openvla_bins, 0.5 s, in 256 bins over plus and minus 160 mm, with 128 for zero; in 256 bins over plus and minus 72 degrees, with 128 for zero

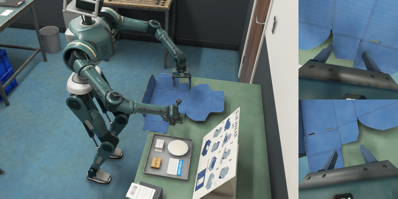R 143 123 1760, 12 29 95, 98 13 -17, 70. L 221 -97 2064, 12 77 62, -97 -4 23, 92. Base. Camera 2080, -1 -76 -65

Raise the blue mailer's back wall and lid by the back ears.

128 128 128 128 128 128 163 122 120 123 123 145 107 200 128 128 128
